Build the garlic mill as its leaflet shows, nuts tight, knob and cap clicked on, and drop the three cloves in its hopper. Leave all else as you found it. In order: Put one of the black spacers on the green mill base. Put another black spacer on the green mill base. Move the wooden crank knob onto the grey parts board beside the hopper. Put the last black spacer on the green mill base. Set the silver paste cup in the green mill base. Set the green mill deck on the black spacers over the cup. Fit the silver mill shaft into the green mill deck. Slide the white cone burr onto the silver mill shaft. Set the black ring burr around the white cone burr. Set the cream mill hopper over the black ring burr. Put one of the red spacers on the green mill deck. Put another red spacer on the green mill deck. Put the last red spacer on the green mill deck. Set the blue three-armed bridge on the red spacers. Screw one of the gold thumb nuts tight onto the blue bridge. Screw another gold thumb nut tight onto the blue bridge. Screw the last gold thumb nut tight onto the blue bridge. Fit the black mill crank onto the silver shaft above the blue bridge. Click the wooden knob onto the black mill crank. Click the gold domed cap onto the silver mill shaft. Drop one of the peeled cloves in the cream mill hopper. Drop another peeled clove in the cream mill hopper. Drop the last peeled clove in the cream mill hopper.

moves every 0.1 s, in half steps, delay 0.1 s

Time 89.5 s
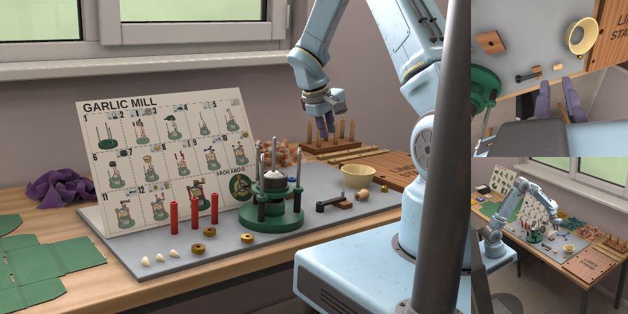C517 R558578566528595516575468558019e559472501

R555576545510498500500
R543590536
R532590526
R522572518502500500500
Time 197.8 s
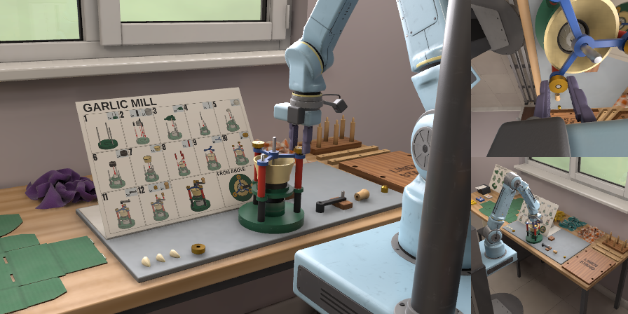C517 R537576522500600500442500582025e567459485

R489502496500614500500
R487502499500612500500
R488502501500614500500
R488502503498614500500
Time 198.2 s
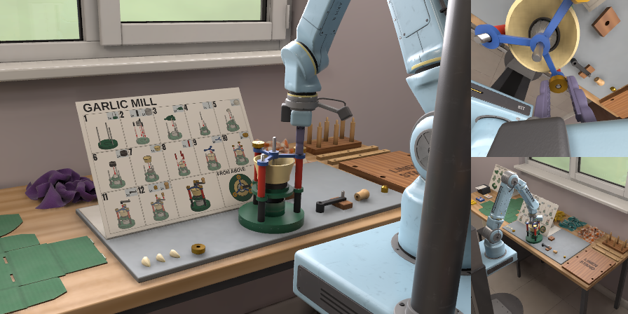C517 R534576522499600501524500597026e560459481

R489502506498614500500
R492502508498614500500
R494502510498614500500
R496502511498614500500e458510487
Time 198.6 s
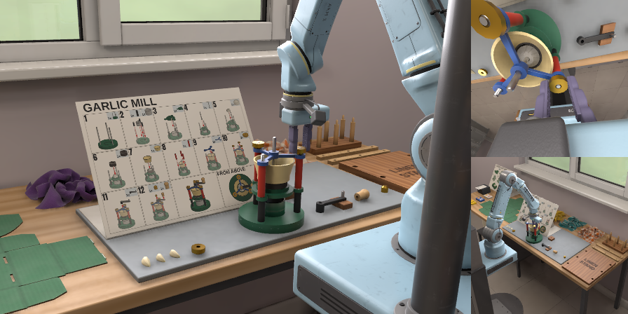C517 R532576524500600501589500545026e553460478

R498502511498614500500
R501502512500616500500
R505502511500612500500
R506502511500614500500
